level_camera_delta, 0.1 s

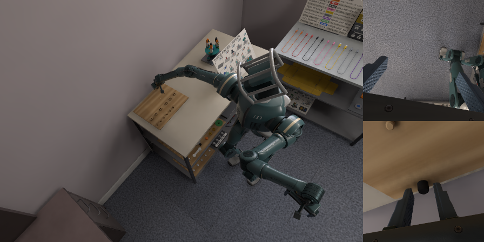R -445 1518 1261, -30 87 40, -81 -1 -59, 32. L 352 1151 201, 0 100 0, -62 0 78, 110. Base. Camera 1548, -13 85 50, 99 15 0

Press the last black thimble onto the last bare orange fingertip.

R500503500500500500500 L500500500 B500500500
